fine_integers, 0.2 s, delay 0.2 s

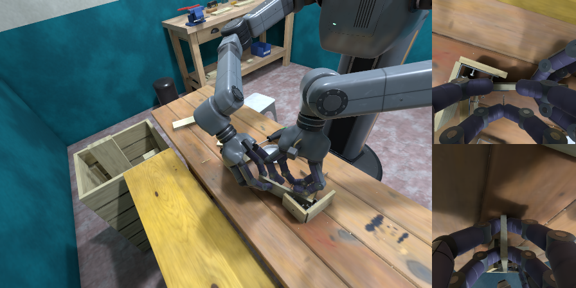R 678 151 782, -19 63 -76, -96 -28 0, 1, tips 22 -10 175, 22 10 175, -22 10 175, -22 -10 175. L 644 217 814, 31 8 -95, 27 -96 0, 25, tips 22 22 155, 22 -22 156, -22 -6 171, -22 6 171. Camera 931 412 1304, -31 -66 -68, -82 55 -17
67774,15094,78174,-20903,15604,7778,119,2212,-1019,17522,2211,1020,17525,-2211,1033,17525,-2211,-1019,17511,64356,21749,81368,-30326,-4198,-4992,2506,2211,2215,15550,2211,-2210,15595,-2211,-624,17101,-2211,641,17107

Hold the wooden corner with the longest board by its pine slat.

67763,15104,78198,-20890,15597,7791,0,2211,1560,16095,2211,-2563,15344,-2211,-2541,15345,-2211,2551,15330,64763,21852,81675,-30379,-4210,-4805,2484,2211,2222,15549,2211,-2236,15608,-2211,674,16408,-2211,-657,16413
